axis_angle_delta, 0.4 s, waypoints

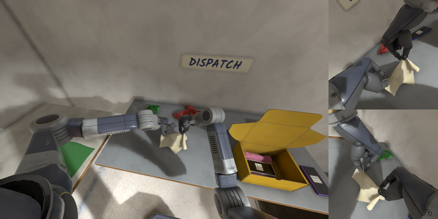R 536 -8 147, -11 14 -98, 79 61 0, 0, tips 16 37 125, 17 51 125, 6 45 63, -10 43 56, -22 42 51. L 512 81 147, -2 -12 -99, -99 17 0, 0, tips 16 -34 125, 19 -49 125, 6 -45 62, -10 -43 56, -22 -42 51. Base. Head 10 42. Camera 116 15 685, 73 13 -67, 17 -98 0

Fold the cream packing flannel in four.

right position: 0.0 0.0 0.0; rotation: 0.65 0.14 0.75 0.7; thumb: 0.0 1.6 -0.6; index: 0.2 -1.4 -0.6; middle: 0.0 0.0 0.0; ring: 0.0 -0.1 0.1; little: 0.1 -0.1 0.1
left position: 0.0 0.0 0.0; rotation: 0.22 -0.04 0.97 0.9; thumb: 0.0 -1.1 -0.4; index: 0.0 1.0 -0.4; middle: 0.0 0.0 0.1; ring: 0.0 0.0 0.0; little: 0.0 0.0 0.0
base: 0.0 0.0 0.0
